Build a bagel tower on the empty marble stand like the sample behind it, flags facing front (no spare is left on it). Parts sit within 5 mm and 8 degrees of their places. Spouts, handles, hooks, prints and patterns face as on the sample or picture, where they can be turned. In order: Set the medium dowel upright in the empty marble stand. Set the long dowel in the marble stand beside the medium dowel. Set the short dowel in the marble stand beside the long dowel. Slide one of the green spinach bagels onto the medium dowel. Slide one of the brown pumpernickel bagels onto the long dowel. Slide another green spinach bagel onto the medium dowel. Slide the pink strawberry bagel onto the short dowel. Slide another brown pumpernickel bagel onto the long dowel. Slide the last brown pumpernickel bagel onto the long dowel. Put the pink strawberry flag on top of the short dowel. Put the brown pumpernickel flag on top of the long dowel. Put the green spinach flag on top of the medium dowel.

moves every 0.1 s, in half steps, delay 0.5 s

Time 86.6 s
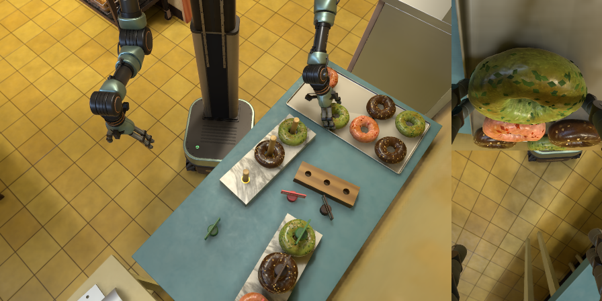C564 R411752386500600500599500490126t500425646i512574647m488574647e419710463 L607789435550584479538500592113t500567645i512437646m488437647e585693511

L499468502m500504501
L496450499t500495501i500506501
L491436498
L474426491500506500500
L453418480500512500500
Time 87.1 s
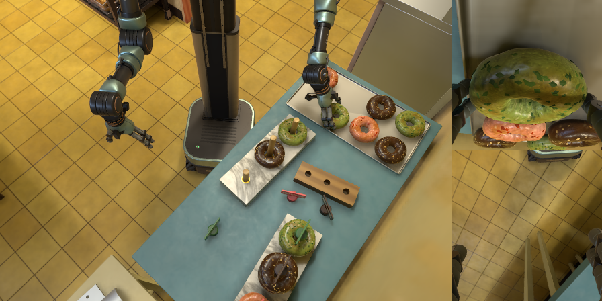C564 R411752386500600500599500490126t500425646i512574647m488574647e419710463 L607788435550584479538500592111t500566646i512437647m488438647e585693511

L436416473500516500500
L429416468500516500500
L425416467500516500500
L428418467500516500500
L422426465500518500500
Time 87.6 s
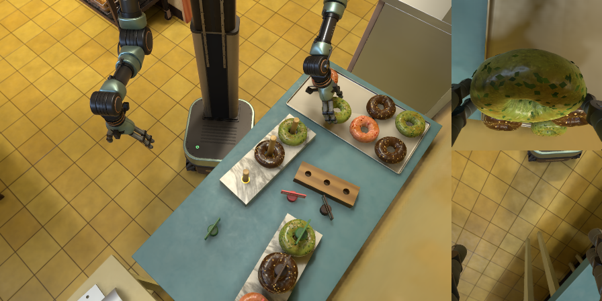C564 R411752386500600500599500490126t500425646i512574647m488574647e419710463 L601770432549584476543500590110t500566646i512438647m488439647e596683511

L416442463500520500500
L411462459500522500500
L412480461498522499500
L417492464498520499500
L436496473500516500500
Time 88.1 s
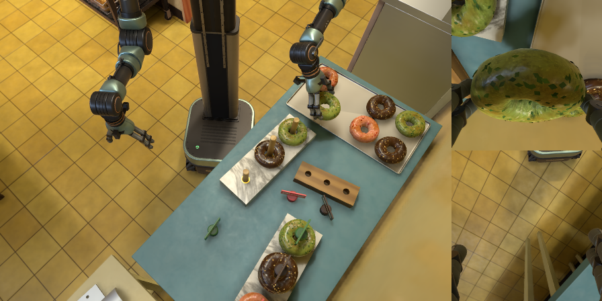C564 R411752386500600500599500490126t500425646i512574647m488574647e419710463 L584752423545584470555500583110t500565646i512438647m488439647e594685509

L457498481500512500500
L480500490
hold
hold
hold
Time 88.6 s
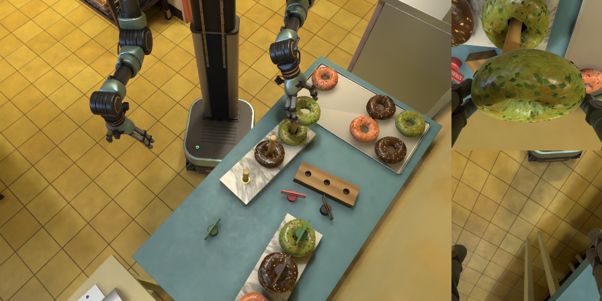C564 R411752386500600500599500490126t500425646i512574647m488574647e419710464 L563747413539584463569500573109t500565646i512439647m488440647e558707512

hold
L498516503498500496500
L496536505495500494500
L496550505495500494500
L496552505
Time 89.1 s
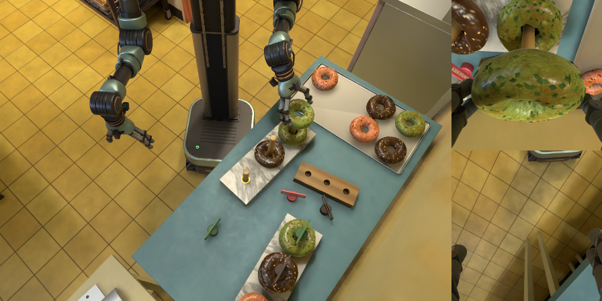C564 R411752386500600500599500490126t500425646i512574647m488574647e419710464 L560747412538584462571500571108t500565646i512439647m488440647e553708512

L499560504498500499500
L500564503
L502558501
L499548502
L500534503
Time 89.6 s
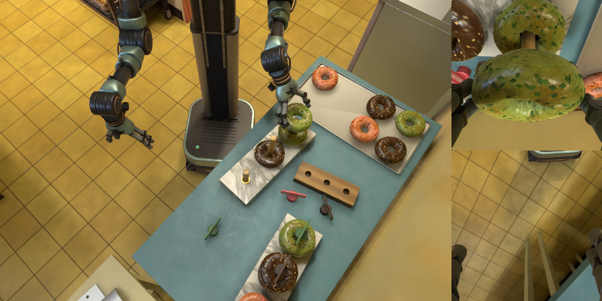C564 R411752386500600500599500490126t500425646i512574647m488574647e419710464 L560756412541582460571499571108t500565646i512439647m488440647e546708515

L500522503
L500510503
hold
hold
Lt500498500i500502500
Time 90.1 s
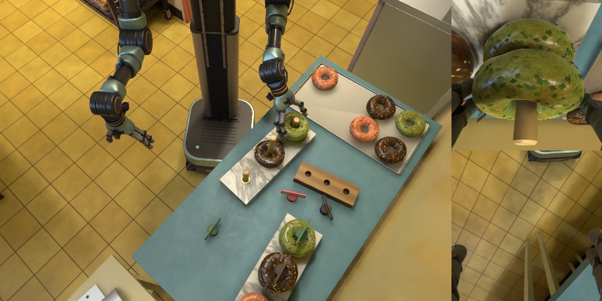C564 R411752386500600500599500490126t500425646i512574647m488574647e419710464 L560770412541582459570500571108t500564646i512439647m488440648e545708514

Lt500501500i500501500m500501500
Lt500502500i500498500m500498500
Lt500503500i500497500m500497500
Lt500503500i500496500m500495500
Lt500505500i500493500m500493500
Lm500493500
Lt500502500i500496500m500495499
Li500498500
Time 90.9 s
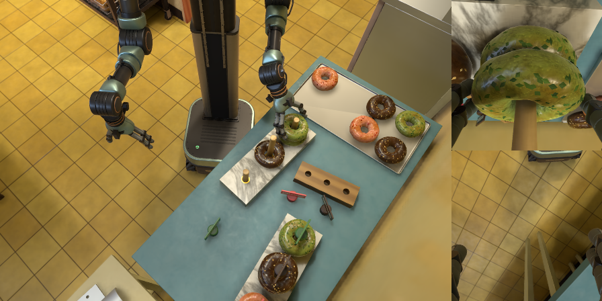C564 R411752386500600500599500490126t500425646i512574647m488574647e419710464 L560772412541581459571500571112t500567646i512437647m488439647e545708514

hold
hold
hold
hold
hold
L500498500
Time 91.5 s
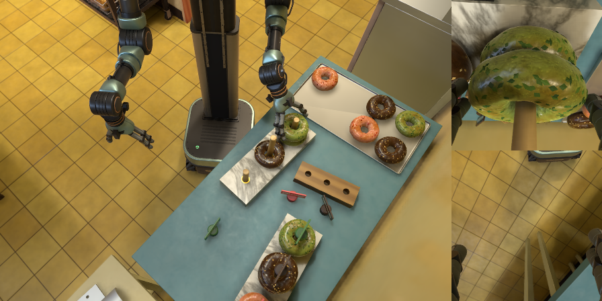C564 R411752386500600500599500490126t500425646i512574647m488574647e419710464 L560772412541581459571500571125t500572646i512429647m488430647e545708514

hold
L502500501
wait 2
L495482506t500504500i500497500m500496500
L492462511
L491436518498498499500
L501422523500496500500
L531418518500490500500
L565428513502484501500
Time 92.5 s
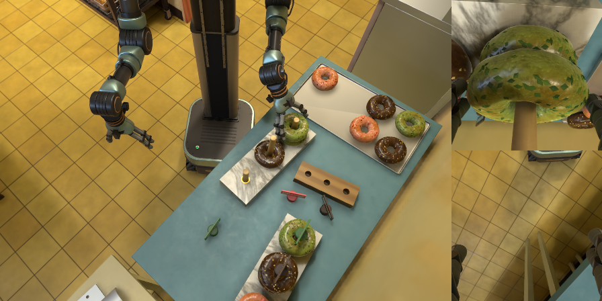C564 R411752386500600500599500490126t500425646i512574647m488574647e419710464 L560770413541582459571500571126t500574646i512427646m488427646e545708514

L588456508502480501500
L597482507502478501500
L600510509502478501500
L602528510502478501500
L602540510502476501500
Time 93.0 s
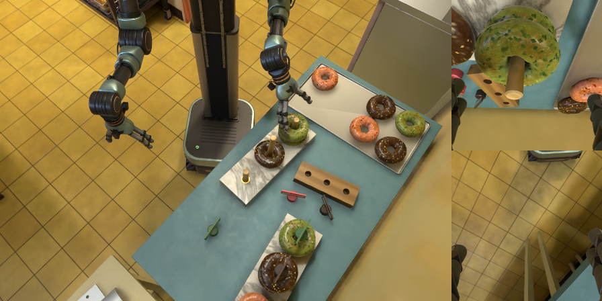C564 R410752386500600500599500490126t500425646i512574647m488574647e419710464 L565753417544582462566500575126t500576646i512426646m488426646e555705517

L600544509499476502500
L597544509499478502500
L600546509502478501500
L599546510502478501500
L593544509499478502500
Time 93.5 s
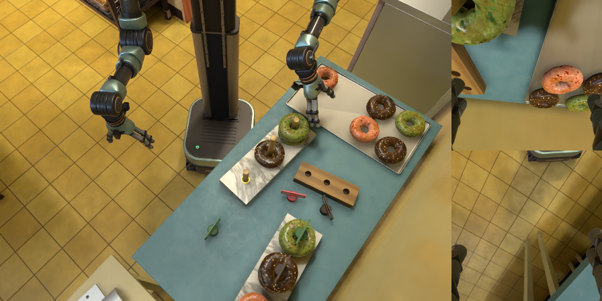C564 R411752386500600500599500490126t500425646i512574647m488574647e419710463 L591756419549583472550499587126t500576646i512426646m488426646e593689506

L577534507499482502500
L557524507500488500500
L531512505500494500500
hold
hold
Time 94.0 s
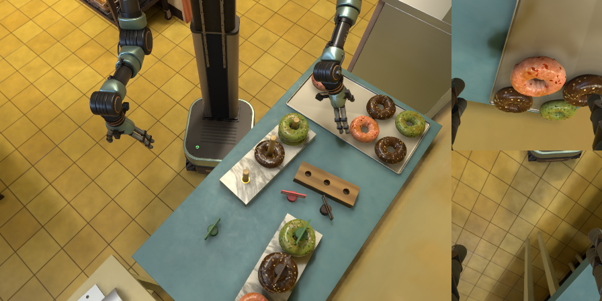C564 R411752386500600500599500490126t500425646i512574647m488574647e419710464 L616769421552584483532500595126t500576646i512426646m488426646e602680498

L498496503500500500500
hold
L499498502t500498500i500502500m500502500
L507506498t500497501i500503501m500503501
L522516494t500499500i500501500m500501500
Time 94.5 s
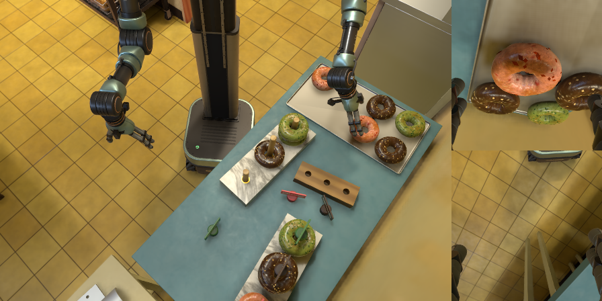C564 R411752386500600500599500490126t500425646i512574647m488574647e419710464 L624773421553584486526500597126t500576646i512426646m488426646e602681496

L536530492t500498501i500502501m500502501
L545542489t500496501i500503501m500503501
L539548491
L525550493
L508544499t500503498i500498499m500498499
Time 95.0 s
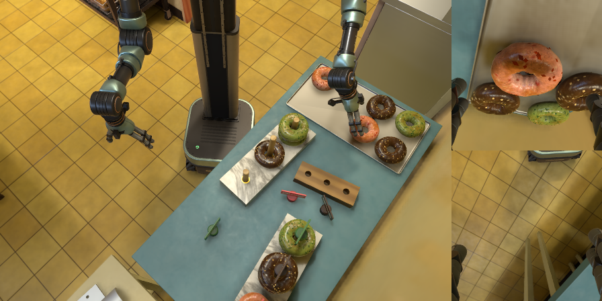C564 R411752386500600500599500490126t500425646i512574647m488574647e419710464 L626774421553584486526500597126t500574646i512428647m488428647e602682496

L500532503
L498518503
hold
hold
hold
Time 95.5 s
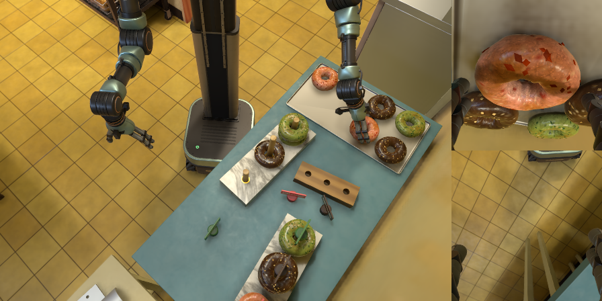C564 R411752386500600500599500490126t500425646i512574647m488574647e419710464 L635787418552584486526500597123t500570647i512431648m488430648e594692491

hold
hold
hold
L498496503
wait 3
Lt500494500i500505500m500505500
hold
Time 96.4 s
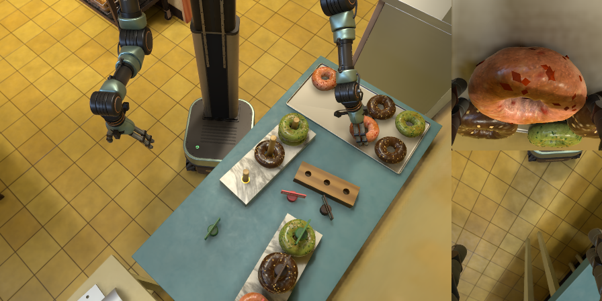C564 R411752386500600500599500490126t500425646i512574647m488574647e419710464 L634789418553584486526500597126t500573645i512428647m488428647e592694491

Lt500494500i500504500m500504500
Lt500497500i500504500m500504500
Lt500497500i500504500m500504500
Li500504500m500504500
Lt500497500i500504500m500504500
Lt500497500i500499500m500504500
Lt500502500m500504500
Lm500504499
Lt500497501i500503500m500501500
